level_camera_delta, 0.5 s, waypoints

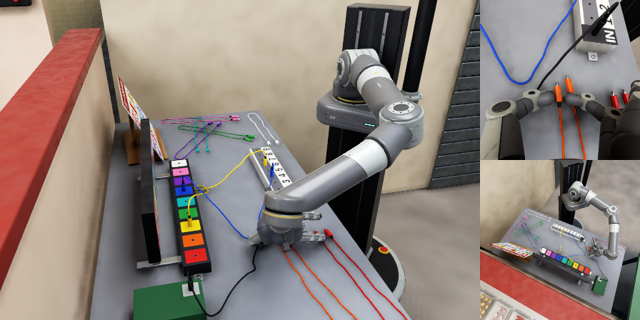R 96 725 865, 3 80 60, 98 -16 16, 18, tips 0 -22 158, 30 125 157, 0 19 160, -30 122 159. Base. Camera 1535, -1 48 88, 100 1 0

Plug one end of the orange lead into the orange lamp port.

R500501500500500500492t500505500i500500500m500495500r500504498 B500500500
